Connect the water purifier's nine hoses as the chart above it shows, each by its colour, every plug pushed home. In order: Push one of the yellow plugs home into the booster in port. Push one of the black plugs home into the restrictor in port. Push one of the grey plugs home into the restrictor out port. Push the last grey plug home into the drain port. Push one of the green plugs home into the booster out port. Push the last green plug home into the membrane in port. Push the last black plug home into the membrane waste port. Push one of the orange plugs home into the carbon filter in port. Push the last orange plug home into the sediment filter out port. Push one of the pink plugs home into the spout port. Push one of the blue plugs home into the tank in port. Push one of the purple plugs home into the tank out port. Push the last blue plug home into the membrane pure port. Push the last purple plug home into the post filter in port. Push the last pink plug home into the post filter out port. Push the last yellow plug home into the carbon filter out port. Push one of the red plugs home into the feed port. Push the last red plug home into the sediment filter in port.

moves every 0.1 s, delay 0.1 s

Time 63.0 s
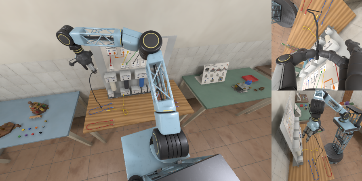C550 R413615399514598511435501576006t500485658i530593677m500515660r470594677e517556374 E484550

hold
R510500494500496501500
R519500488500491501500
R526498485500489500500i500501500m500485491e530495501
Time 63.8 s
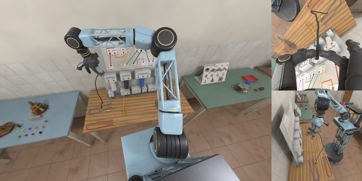C550 R426615391511598514421500561006t500485658i530595676m500515660r470595676e534552373 E484550

R534501480499484500500t500517488m500472481e539501499
R536506481499484499500e541504500
R539511482499484499500t500518488e542508501
R539520486499485500500e543514503
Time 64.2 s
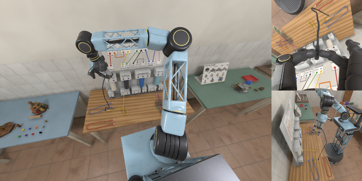C550 R442617381507598517407500538006t500485658i530595677m500515660r470595677e551552373 E484550

R539527490499487500500e542519504
R539533493499488499500e541523504
R539537495499488499500e541526504
R538541498499489500500e541529503
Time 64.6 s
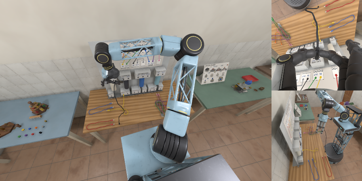C550 R459630377503598518402500518006t500486658i530595677m500515661r470595677e570559374 E484550

R538544500499490500500e541531502
R537548503499492500500e539532500
R535549506499493499500e537532499
R534550507499493500500e535534497
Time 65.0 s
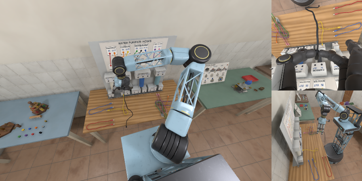C550 R476650378501598518400500504006t500486658i530595677m500515661r470595677e588573374 E484550

R533550508500494500500e535533495
R534550507500494500500e534533493
R534550507500494500500e534533490
R534550507500494500500e533534488
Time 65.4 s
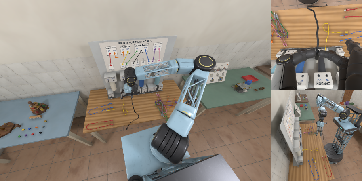C550 R491672381499599517400500494006t500486658i530595677m500515661r470595677e604588372 E484550

R534550508501494500500e534533485
R534550508501494500500e532531483
R531549509501495501500e530532482
R521545519502498505500e528536482
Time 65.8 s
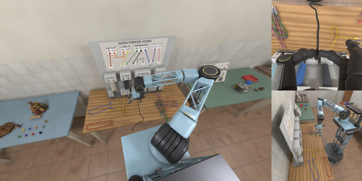C550 R505695385498598517401500485006t500486658i530595677m500515660r470595677e618603366 E484550

R510542529504500508500e525540484
R499543534505501511500e518549487
R492546536505501513500
R489547538505500515500e513558485
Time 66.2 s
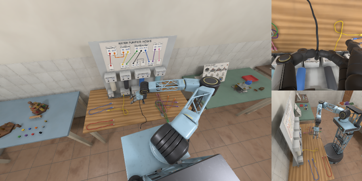C550 R508714398485596522402488484006t500486658i530595677m500515661r470595677e628620359 E484550

R489546539504498515500e511556484
R491546539501497515500e506550486
R491544541498495515500e500543491
R492540541494493514500e492532501
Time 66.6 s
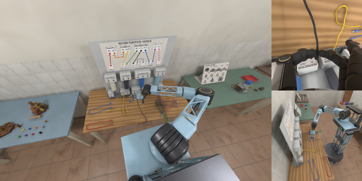C550 R504733412467591524406471481006t500486658i530595677m500515661r470595677e631644354 E484550

R492536540492493513500e485529508
R492533540491493511500e478534512
R492531542491493509500t500516489i500499500m500474483r500499500e470539515
R492525539493494506500t500518488m500471481e469526519
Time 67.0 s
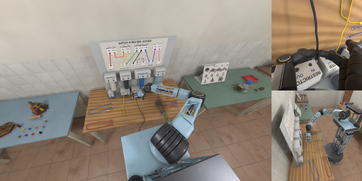C550 R500751431447585506417450475006t500486658i530595677m500515661r470595677e625658357 E484550

R493517532497497503500e474503522
R495508522t500516488m500473482e484494516
R498501511t500514491i500499500m500478486r500499500
R500500502t500513491
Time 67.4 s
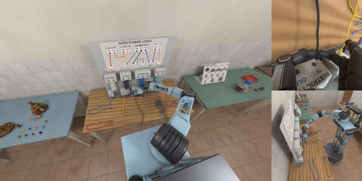C550 R498757443443582500421445474006t500486658i530593677m500515661r470593677e614664365 E484550

Rt500510493i500498501m500484490r500498501
Rt500509494m500486492r500499500
Ri500502500r500502500
Ri500515492r500515493
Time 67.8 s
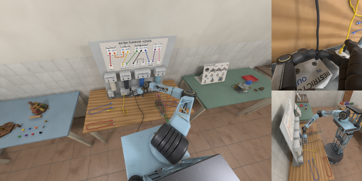C550 R498757443443582500420445474006t500486658i530592677m500515661r470592677e614663365 E484550

Ri500517491r500517491
Ri500517491r500517490
Ri500516489r500516489
Ri500515488r500515489
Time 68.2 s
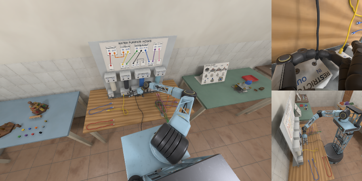C550 R498757443443582501420445474006t500486658i530610668m500515661r470610668e614663365 E484550

Ri500514489r500512491
Ri500508493r500509493
Ri500505496
hold
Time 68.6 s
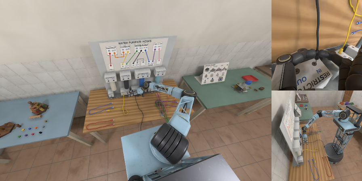C550 R498757443443582501420445474006t500486658i530625657m500515661r470625657e614663365 E484550

hold
hold
hold
R501499501498500500500
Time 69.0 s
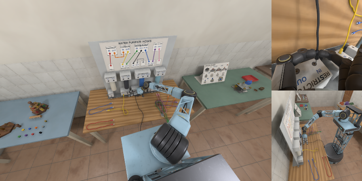C550 R498757443443582500420445474006t500486658i530625657m500515661r470626656e614663365 E484550

R502499503496501500500
R502499504496501500500
R501499503497501500500
R501499502
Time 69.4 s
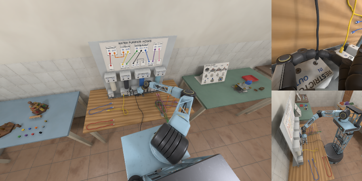C550 R499757444443582497420444478006t500486658i530625657m500515661r470626656e613663366 E484550

R501499501
hold
hold
hold
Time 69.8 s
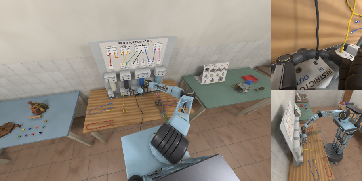C550 R499756445443582497420444478006t500486658i530625657m500515661r470626656e612663367 E484550

hold
R500500500499500500500
R499500502498502499500
R497501503496504499500
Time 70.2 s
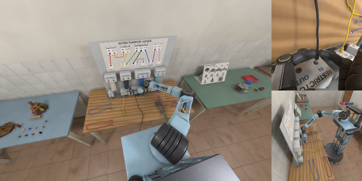C550 R499756445443582496420444479006t500486658i530625657m500515661r470626656e612663367 E484550

R497501503496505499500
R497501502496504499500
R496502503
R496504505
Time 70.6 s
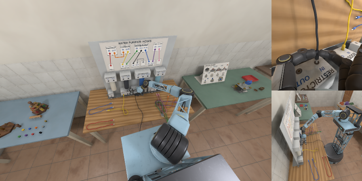C550 R497757446444583495418444488006t500486658i530625657m500515661r470626656e610662369 E484550

R496504505
R496502504
R498500504e497503501
R501498504e499502500
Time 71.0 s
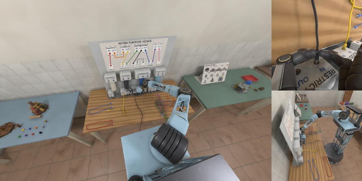C550 R496758448444583495418444488006t500486658i530625657m500515661r470626656e607663371 E484550

R502497504e500499500
R502497504e500498501
R500498507e497500502
R499499509e495501503
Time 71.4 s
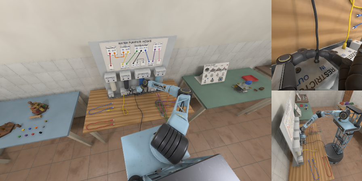C550 R497757449444583495418444488006t500486658i530625657m500515661r470626656e607663371 E484550

R499499507500501500500e496500503
hold
hold
hold
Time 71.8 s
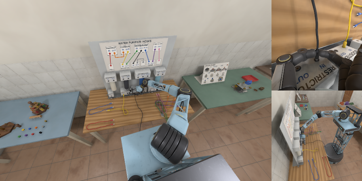C550 R496757450444583495418444488006t500486658i530625657m500515661r470626656e606663371 E484550

hold
hold
hold
hold
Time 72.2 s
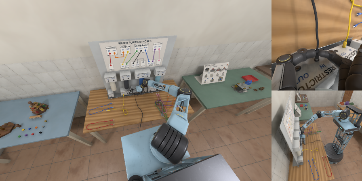C550 R496757450444583495418444488006t500486658i530625657m500515661r470626656e607663371 E484550

hold
hold
hold
R499500507
R498500510
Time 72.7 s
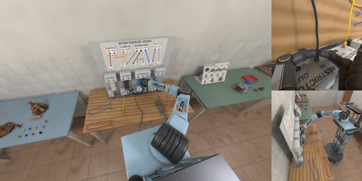C550 R496757450444583495418444488006t500486658i530625657m500515661r470626656e607663371 E484550

R498500511i500502498r500501499
R498500511r500505494e493494507
R499499511r500505494
R499499510
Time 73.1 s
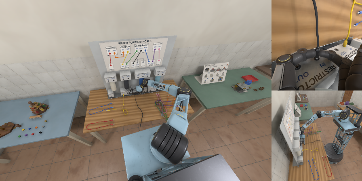C550 R496757452444583496418444488006t500486658i530625657m500515661r470624657e605662373 E484550

Rr500506494
Rr500506494
R499499508t500507496m500489494r500501499
R499498504t500502499i500501499m500496499r500502499
R498497499498499500500t500499500i500501500m500500501r500501500
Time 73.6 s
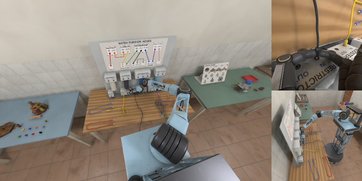C550 R496757452444583497418444488006t500485658i530625657m500515660r470623659e606661373 E484550

R498499493500498500500m500501500r500501499
R499501488502498501500
R499503483504498501500t500499500i500500501m500502500
R499504484505498501500t500498500i500501500m500504500
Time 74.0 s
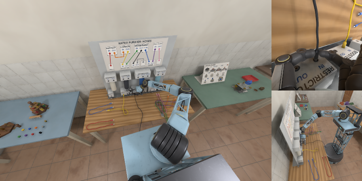C550 R496757448444583499418444485009t500483658i530625656m500516661r470622660e608660371 E484550

R499503490503499501500t500494500i500500501m500505500r500502498
Rt500494500r500503498e504505495
Rt500496500
Rm500500499
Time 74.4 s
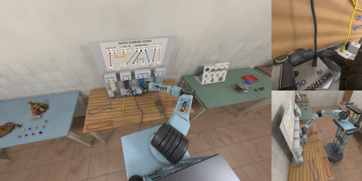C550 R496758445443582501419444482019t500478658i530625657m500520661r470622659e611661368 E484550

R500499500r500502498
hold
hold
R501500501
hold
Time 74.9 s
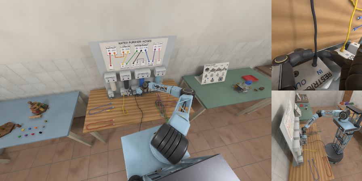C550 R496758445443582501419444482019t500477658i530624658m500520660r470624657e612661368 E484550

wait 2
Rt500504500m500497500
Rt500505500m500495500
Rt500505500
Rt500504500m500495500
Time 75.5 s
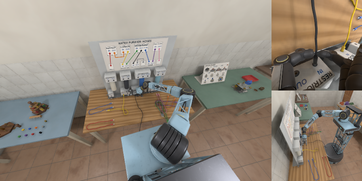C550 R496758445443582501419444482013t500481658i530624658m500517660r470624657e611661368 E484550

Rt500503500m500495500
Rt500503500m500495500
Rt500504500m500495500
Rt500504500m500495500
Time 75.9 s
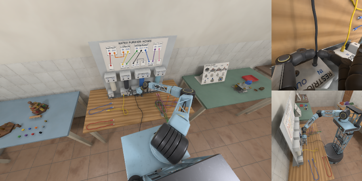C550 R496758445443582501419444482004t500484658i530624658m500511660r470624657e612661368 E484550

Rt500505499m500495500
Rt500505499m500494499
Rt500504497i500500499m500494496r500499501
Rt500511493i500497502m500483489r500494505
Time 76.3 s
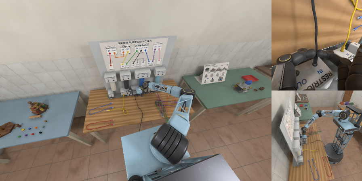C550 R496758445443582501419444482001t500486659i530624658m500510661r470624657e612661368 E484550

Rt500517488i500494505m500474481r500493506
Rt500517488i500493506m500474481r500492506
Rt500513492i500492506m500480487r500492506
Rt500509495i500492506m500486492r500492506
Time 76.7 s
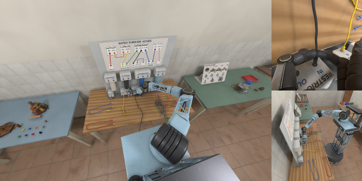C550 R496758445443582501419444482000t500488657i530615665m500507659r470618662e612661368 E484550

Rt500508496m500488493r500492505
Rr500492505
R499499502i500499500r500492505
R498500506m500487492r500492505
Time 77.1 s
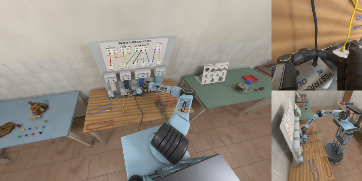C550 R496758445443582501419444482000t500488658i530606671m500507660r470608669e612661368 E484550

R498500509t500509494m500486491r500492505
R498499512t500511493m500483489r500492504
R498499515t500513492m500481487
R498499517t500514491m500478485
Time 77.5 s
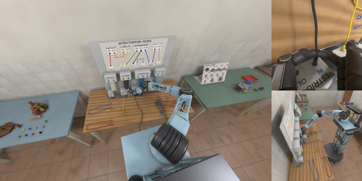C550 R495758447443582501419444482000t500488657i530601674m500507659r470598675e610661370 E484550

R498500514t500516490m500476483r500498501
Rt500517489m500474481
hold
hold
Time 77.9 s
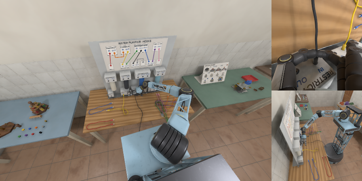C550 R495758449443582501419444482000t500488657i530601674m500507659r470596676e609661371 E484550

Rm500474482
hold
hold
Rr500499500
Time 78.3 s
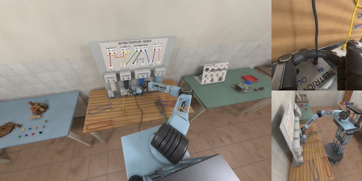C550 R495758449443582501419444482000t500488657i530601674m500507659r470596676e609661371 E484550

hold
hold
hold
R498499510t500514491i500503498m500478485r500502499
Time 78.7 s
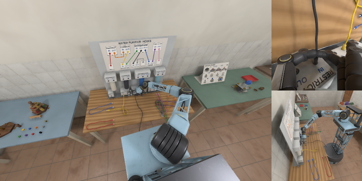C550 R495758449443582501419444482000t500488657i530601674m500507659r470595676e609661371 E484550

R498499506t500504496i500513491m500492493r500510495
R499499502t500491501i500521485m500509500r500522487e499502500
R501498499t500487503i500519486m500516502r500521487
R508491493500500500500t500486503m500517502r500516489
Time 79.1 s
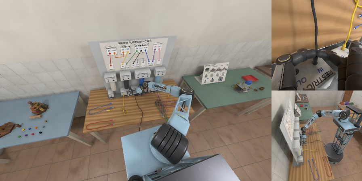C550 R495758447443582502419444482000t500486657i530608670m500509658r470605671e610661369 E484550

R515484487499503499500t500490501i500506495m500511502r500512491
R521483483499509496500t500496499i500506495m500504500e523472490
R524487482499515494500t500500499
R524489482498519494500m500499500
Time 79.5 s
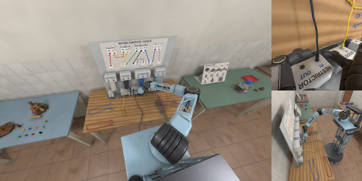C550 R501753443446584505416446488027t500474658i530623659m500524660r470624658e617654366 E484550

R522491483497519494500e514459495
R520493485497519494500e511467495
R519495486497519494500e509479494
R519496486497519494500e508487493
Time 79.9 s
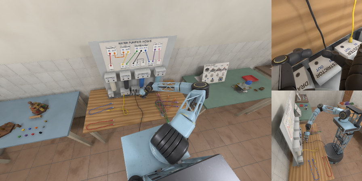C550 R512749435458589518412455518025t500475658i530624657m500523660r470625657e624636363 E484550

R521495486496521494500e508487493
R521496485495523494500e508490493
R522497484495524493500e506495494
R524497482495527493500e507497493
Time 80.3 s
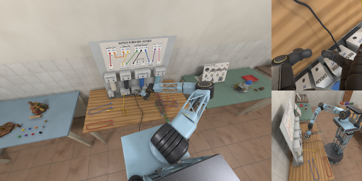C550 R522747428473593524420464549025t500475658i530624657m500523660r470625657e628631359 E484550

R526498480495530493500e506502493
R527499479495533493500e505504494
R529500478495535493500e505506494
R529502476495536494500e506508493
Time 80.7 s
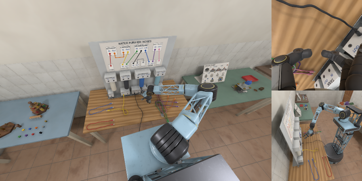C550 R534747420493597525449475582025t500475658i530624657m500523660r470625657e632632355 E484550

R530503476496536494500e506508493
R530503475495536495500e507510491
R530503475495536495500e508510490
R530502474495536496500e509512487
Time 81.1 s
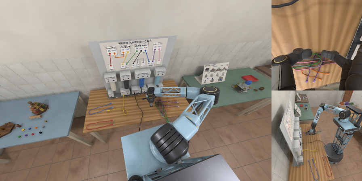C550 R546748410509598519492482598025t500475658i530624657m500523660r470625657e635636351 E484550

R529503473495536496500e510511486
R530503473495536497500e510513483
R529504473495536497500e512513480
R529505472494536497500e514513477
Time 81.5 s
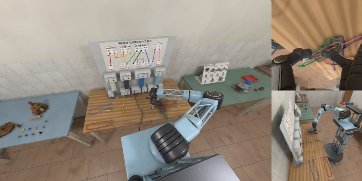C550 R561749397520598503550487585025t500475658i530624657m500523660r470625657e641641343 E484550

R529506472494536498500e514516473
R529507472494536499500e516516468
R528508472495536499500e516515465
R527509473495535500500e515515462
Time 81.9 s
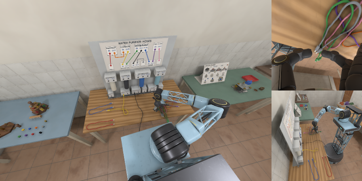C550 R573751384518597485588491547025t500475658i530624657m500523660r470625657e647648330 E484550

R524512476495531501500e513517462
R518517483497522500500e507517473
R510520490498512500500e502514486
R503513496499505500500e500507495
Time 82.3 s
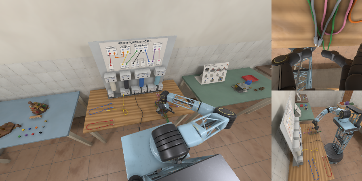C550 R582758375509596474599493509025t500475658i530624657m500523660r470625657e652655315 E484550

Re499502500
R500499500
hold
R499500503
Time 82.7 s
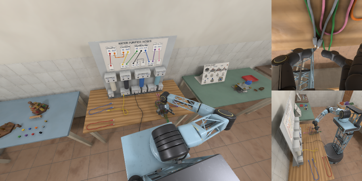C550 R583760374508596474600493507025t500475658i530624657m500523660r470625657e652657313 E484550

R497500515500498500500
R494500528500496500500e490501525
R492500537500495500500e486503531
R491500538500495500500e484502533
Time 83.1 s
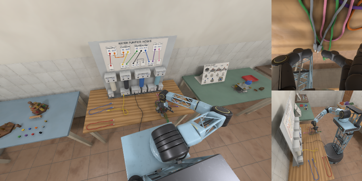C550 R582760380509596474599493510025t500475658i530624657m500523660r470625657e650657319 E484550

R493500535500495500500e485501529
R494501528500496500500e488501522
R497500515
R499499504
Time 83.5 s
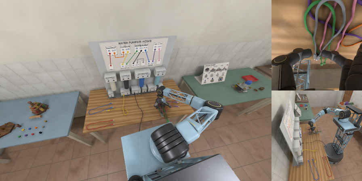C550 R579760395511596473598494516025t500475658i530624657m500523660r470625657e644657332 E484550

hold
hold
R499505509500502499500t500502500m500498500
R497509518500505499500t500505500m500495500e490509512
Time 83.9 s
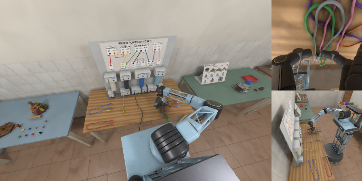C550 R578760397511596474598493516025t500475658i530624657m500523660r470625657e644657333 E484550

R495511523500507500500m500495500e489512512
R496511521501507500500t500501499m500497499e489510512
R497512516501505500500t500505497i500498502m500490495r500497503e491509509
R497512511t500501500i500500499m500499500r500499500e493508506
